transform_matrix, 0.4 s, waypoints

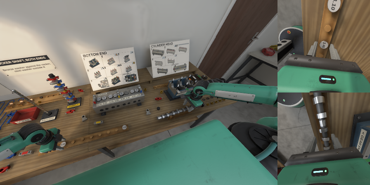R 361 -496 878, 0 0 -100, 100 -2 0, 52. L 412 380 832, 0 -1 -100, 100 -3 0, 44. Base. Camera 127 -26 1477, 62 -22 -76, -33 -94 0
right matrix: 0.015 1.000 -0.002 0.361 1.000 -0.015 -0.004 -0.496 -0.004 -0.002 -1.000 0.878; gripper: 0.052
left matrix: 0.026 1.000 -0.004 0.412 1.000 -0.026 -0.008 0.380 -0.008 -0.004 -1.000 0.832; gripper: 0.044
base: 0.000 0.000 0.000

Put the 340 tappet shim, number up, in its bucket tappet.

left matrix: 0.026 1.000 0.004 0.412 1.000 -0.026 -0.011 0.381 -0.011 0.004 -1.000 0.829; gripper: 0.041
